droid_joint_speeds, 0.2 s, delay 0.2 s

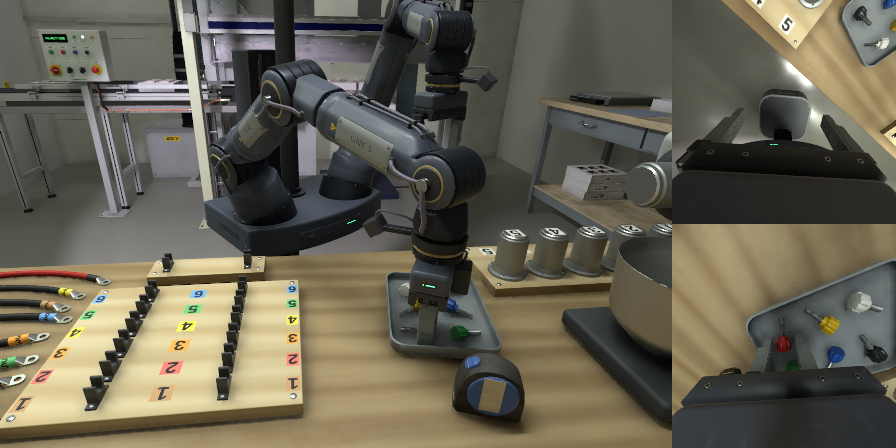R joints -5 60 -12 43 -10 77 152, 658 -236 868, 0 0 -100, -48 88 0, 30. L joints -37 28 -6 82 -15 81 35, 444 39 1035, 0 0 -100, 0 -100 0, 110. Torso joints 445. Camera 914 -628 1231, -69 59 -41, 65 76 1

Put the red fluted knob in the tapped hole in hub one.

[0.00, 0.00, 0.00, 0.00, 0.00, 0.00, 0.00, 1.00, 0.00, 0.00, 0.00, 0.00, 0.00, 0.00, 0.00, 0.00, 0.000]
